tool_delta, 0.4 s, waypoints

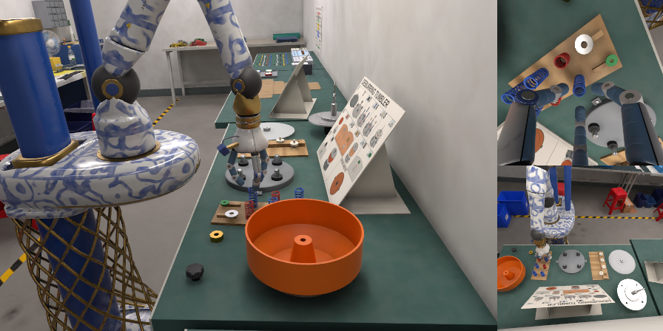R -15 421 857, 0 100 -1, -30 1 96, 40, tips 0 -29 146, 25 14 146, -24 14 146. Base. Camera 506, -2 40 91, 100 6 0

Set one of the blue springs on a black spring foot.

R499499520500500500488t500504499i495497499m505497499 B500500500
